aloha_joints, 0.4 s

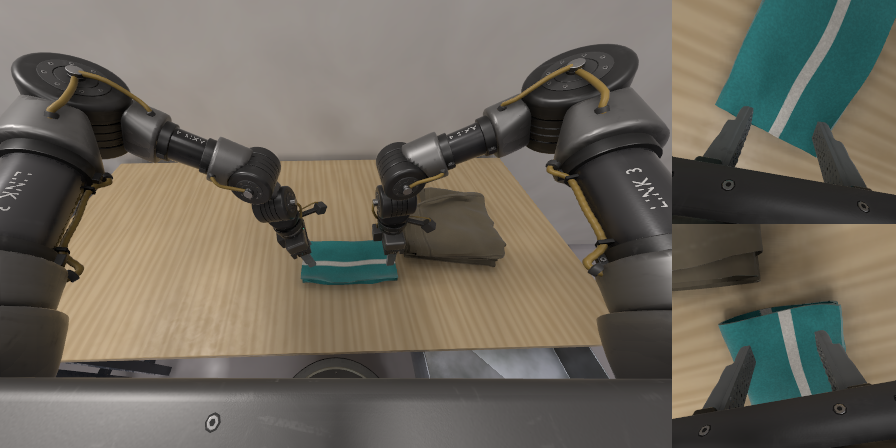R joints 103 12 -124 111 -63 2 93, 458 -147 868, 0 -11 -99, -100 -3 0, 60. L joints 102 17 -124 114 -43 -3 -72, 452 77 869, 2 -25 -97, -96 -26 5, 60. Torso joints 729. Base. Head 0 52. Camera 125 1 1417, 62 0 -79, 0 -100 0
[1.776, 0.291, -2.169, 1.991, -0.751, -0.058, -1.248, 0.55, 1.791, 0.207, -2.161, 1.931, -1.098, 0.033, 1.631, 0.55, 0.729, 0.000, 0.000, 0.000, 0.002, 0.907]

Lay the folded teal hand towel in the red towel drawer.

[1.750, 0.275, -2.195, 1.958, -0.720, -0.067, -1.503, 0.55, 1.759, 0.174, -2.175, 1.887, -1.106, 0.023, 1.626, 0.55, 0.728, 0.000, 0.000, 0.000, 0.001, 0.907]
